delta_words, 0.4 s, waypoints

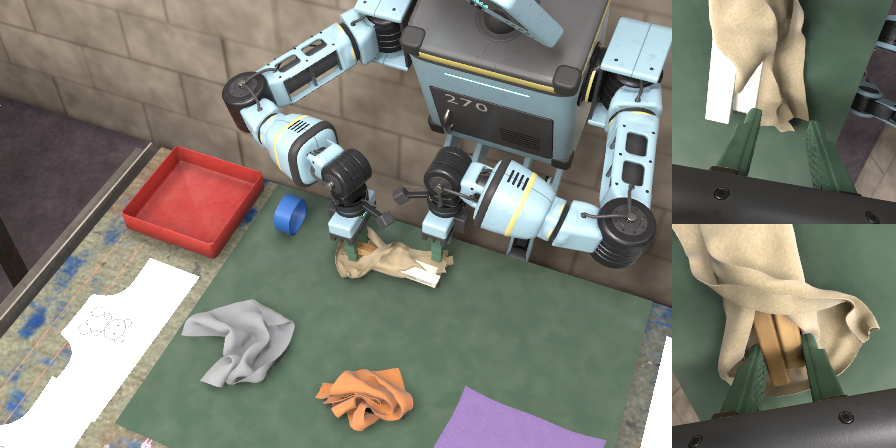R 0 1285 1053, 8 100 -3, -45 1 -89, 31. L 164 1254 1025, 1 100 1, 44 -1 90, 40. Base. Camera 2158, -3 75 66, 100 3 0

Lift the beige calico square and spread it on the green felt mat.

R right 0 close 31 L left 2 down 24 away 7
